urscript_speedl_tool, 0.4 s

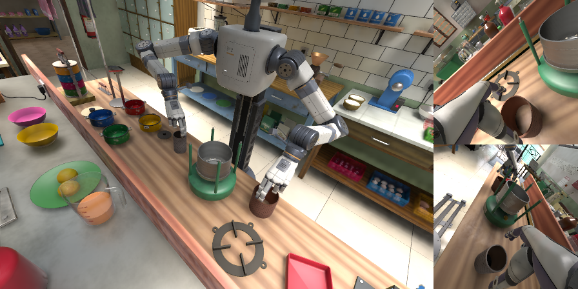R -134 552 770, 0 100 0, 48 0 -88, 96, tips 16 -11 123, 23 102 126, 6 104 126, -10 40 69, -22 39 61. L 241 559 445, 0 100 0, 68 0 73, 96, tips 15 12 123, 24 -105 124, 6 -106 125, -10 -40 66, -21 -39 60. Base. Camera 688, 6 64 77, 100 -9 0

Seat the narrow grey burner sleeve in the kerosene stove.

speedl(in_tool([0.001, 0.000, 0.067, 0.00, 0.00, 0.00]), a=5) # right
rq_move(57) # right
set_thumb([0.000, 0.021, 0.003]) # right
set_index([0.000, -0.005, 0.001]) # right
set_middle([0.000, -0.009, 0.001]) # right
set_ring([0.000, 0.000, -0.004]) # right
set_little([0.001, 0.000, -0.004]) # right
speedl(in_tool([0.000, 0.000, 0.000, 0.00, 0.00, 0.00]), a=5) # left
rq_move(0) # left
set_thumb([0.000, 0.000, 0.000]) # left
set_index([0.000, 0.000, 0.000]) # left
set_middle([0.000, 0.000, 0.000]) # left
set_ring([0.000, 0.000, 0.000]) # left
set_little([0.000, 0.000, 0.000]) # left
set_base([0.000, 0.000, 0.000])
